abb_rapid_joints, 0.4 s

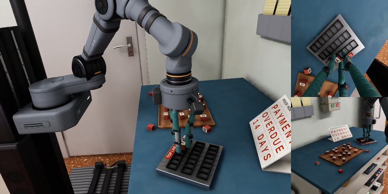R joints -23 64 37 88 -17 66 148, 517 -203 45, 0 1 -100, -45 -89 -1, 26. Torso joints 697. Base. Camera 457 -711 424, -6 92 -39, 100 2 -9
MoveAbsJ [-23.1,63.7,36.6,87.8,-17.2,65.5,148.2], vmax, fine, tool0;
g_MoveTo 25.6;
Set_torso [697.1];
Set_base [0.0,0.0,0.0];

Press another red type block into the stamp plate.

MoveAbsJ [-23.3,64.0,37.0,88.0,-17.0,64.8,148.5], vmax, fine, tool0;
g_MoveTo 0.0;
Set_base [0.0,0.1,0.0];
